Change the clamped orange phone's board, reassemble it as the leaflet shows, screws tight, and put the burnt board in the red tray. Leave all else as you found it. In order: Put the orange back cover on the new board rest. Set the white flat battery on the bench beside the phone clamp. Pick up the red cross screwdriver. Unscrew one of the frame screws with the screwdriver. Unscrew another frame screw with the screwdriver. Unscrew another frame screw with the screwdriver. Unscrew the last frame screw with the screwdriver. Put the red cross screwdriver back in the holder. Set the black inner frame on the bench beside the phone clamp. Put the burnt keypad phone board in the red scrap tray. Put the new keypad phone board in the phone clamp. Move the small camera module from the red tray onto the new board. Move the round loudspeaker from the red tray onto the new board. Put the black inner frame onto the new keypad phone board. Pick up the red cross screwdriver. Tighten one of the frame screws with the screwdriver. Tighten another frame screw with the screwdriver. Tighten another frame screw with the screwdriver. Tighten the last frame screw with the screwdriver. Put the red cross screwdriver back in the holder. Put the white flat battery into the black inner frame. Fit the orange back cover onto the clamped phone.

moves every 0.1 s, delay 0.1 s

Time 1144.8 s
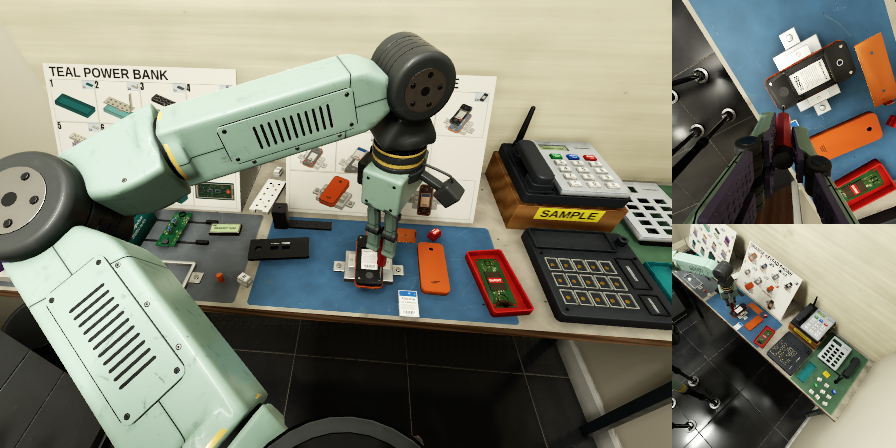C545 R516593339501600500555499583013e433552309 E504545

R500494500
R500494500
R500496500500496500500
R499497500500491500500
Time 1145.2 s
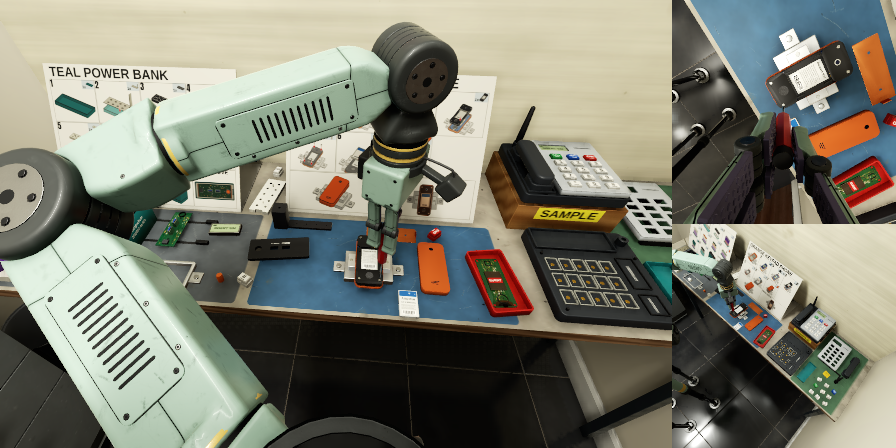C545 R516591339501600500555499583013e433551309 E504545

R497498500500479500500
R496498500500467500500
R496499500500457500500
R495500500500451500500
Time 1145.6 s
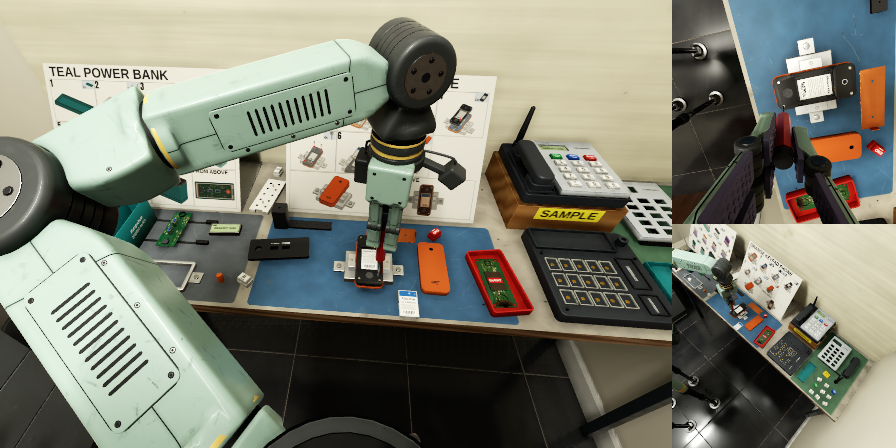C545 R515590339500600501522499597013e433546306 E504545

R495500500500448500500e498490491
R495500500500448499500e497502497
R495500501500450499500e497502497
R495500500500450500500e498499496
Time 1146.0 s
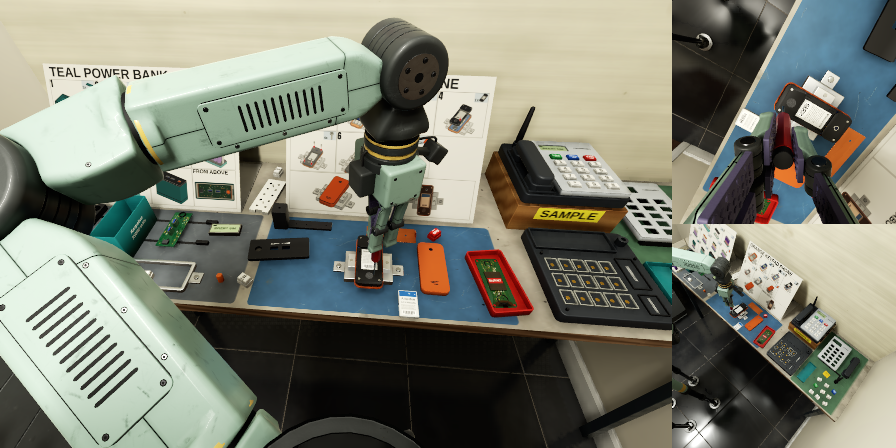C545 R513590339500600500451500587013e432542302 E504545

R495500500499448500500e498497495
R495500500499448500500e497503498
R495500500500450500500e498498495
R495500500500450500500e497500496
